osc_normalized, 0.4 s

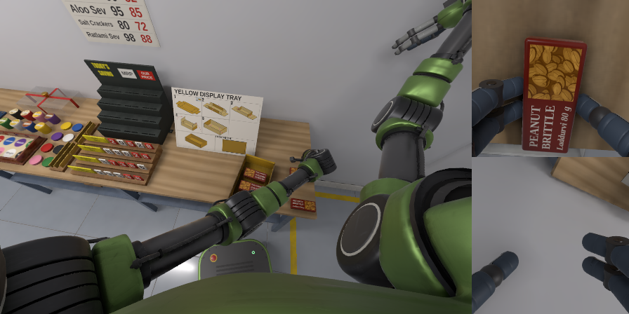R 644 -648 471, 37 25 -89, -29 95 14, 55, tips 0 -37 145, 12 36 146, -12 35 147. L 436 -369 18, 0 0 -100, 96 -28 0, 40, tips 0 28 145, 12 -29 146, -12 -29 146. Base. Camera 103 -13 769, 52 -6 -85, -12 -99 0

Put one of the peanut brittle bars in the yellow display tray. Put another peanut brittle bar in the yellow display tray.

[0.000, 0.000, 0.000, 0.000, 0.000, 0.000, 0.11, 0.000, 0.000, 0.000, 0.000, 0.000, 0.000, 0.000, 0.000, 0.000, -0.016, 0.046, 0.451, 0.000, 0.002, -0.012, 0.60, 0.000, 0.000, 0.000, 0.000, 0.000, 0.000, 0.000, 0.000, 0.000, 0.000, 0.000, 0.000]
